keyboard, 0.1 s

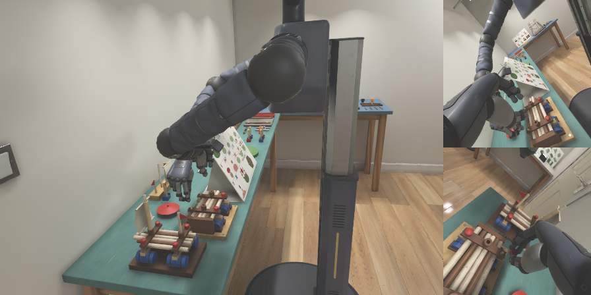R -155 491 908, -1 100 0, -26 0 -97, 7, tips 14 34 124, 25 56 126, 6 56 125, -10 43 56, -22 42 51. L -72 352 821, 10 92 38, -23 39 -89, 20, tips 15 -29 125, 23 -64 125, 7 -65 125, -10 -40 66, -21 -39 60. Base. Camera 620, -2 33 94, 100 7 0

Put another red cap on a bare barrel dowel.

R> d1 x7 L> x1
